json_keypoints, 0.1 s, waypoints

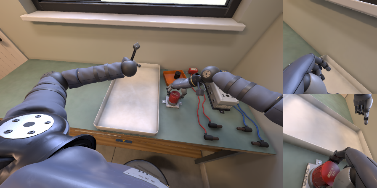R 558 23 76, 0 -1 -100, 1 100 -1, 50, tips 15 15 124, 24 80 125, 6 79 125, -10 40 62, -21 40 56. L 620 327 170, 77 -14 -62, -18 -98 0, 40, tips 15 -9 125, 15 -84 125, 6 -44 74, -10 -40 66, -21 -40 59. Base. Head 26 51. Camera 118 33 577, 56 28 -78, 44 -90 0
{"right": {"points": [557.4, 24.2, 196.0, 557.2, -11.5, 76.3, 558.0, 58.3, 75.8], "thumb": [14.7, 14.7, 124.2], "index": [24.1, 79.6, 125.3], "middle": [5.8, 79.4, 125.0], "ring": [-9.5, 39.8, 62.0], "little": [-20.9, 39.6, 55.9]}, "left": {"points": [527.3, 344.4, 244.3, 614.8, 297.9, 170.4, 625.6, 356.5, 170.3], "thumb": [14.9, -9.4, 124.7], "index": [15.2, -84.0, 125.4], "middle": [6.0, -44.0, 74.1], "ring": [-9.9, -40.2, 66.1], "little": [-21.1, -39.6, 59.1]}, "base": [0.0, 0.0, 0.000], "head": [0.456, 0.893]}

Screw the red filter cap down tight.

{"right": {"points": [557.3, 23.6, 196.9, 546.4, -1.4, 76.8, 569.5, 48.9, 77.0], "thumb": [17.6, 47.4, 116.2], "index": [22.2, 60.7, 122.3], "middle": [6.1, 60.6, 120.1], "ring": [-9.5, 39.9, 58.1], "little": [-20.9, 39.6, 53.9]}, "left": {"points": [527.1, 345.6, 244.1, 614.5, 298.5, 170.2, 625.5, 357.5, 170.2], "index": [14.5, -84.6, 125.2], "middle": [6.0, -44.0, 74.2], "ring": [-9.9, -41.2, 65.6], "little": [-20.8, -39.6, 59.1]}, "base": [0.1, 0.0, 0.000], "head": [0.453, 0.889]}
